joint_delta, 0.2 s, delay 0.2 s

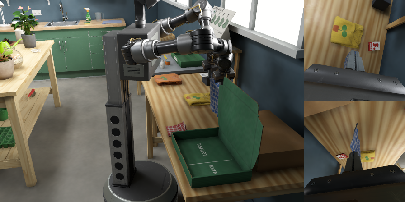R joints 107 22 -115 100 -44 18 61, 537 -66 1043, -2 41 -91, -93 -34 -14, 2. L joints 120 -10 -129 100 -71 30 117, 469 118 1052, -3 46 -89, 93 34 14, 2. Torso joints 797. Base. Camera 459 -1657 1658, -19 89 -41, 98 20 -2

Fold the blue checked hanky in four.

R504498499510494490506498 L500503504508501497507503 B500500500
